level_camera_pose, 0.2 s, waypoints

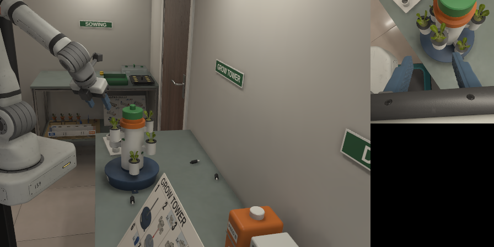R -274 355 1064, 17 82 55, 96 -1 -28, 55. Base. Camera 1509, 2 36 93, 100 -6 0
R431589516517582555596499472055 B500500500

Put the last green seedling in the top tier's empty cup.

done
